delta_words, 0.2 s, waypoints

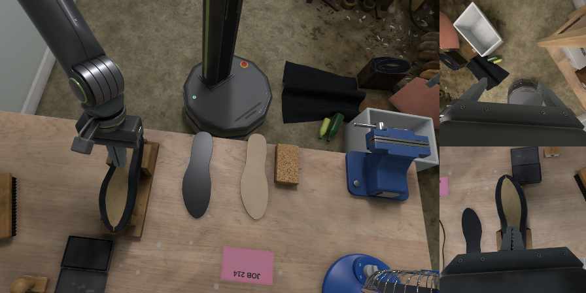R -180 586 180, -3 93 -36, -99 0 10, 2. L 727 654 499, 0 100 0, -78 0 -63, 110. Camera 729, 6 94 35, 100 -7 0

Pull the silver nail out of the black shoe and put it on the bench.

R down 1 close 2 L right 0 tipaway 0
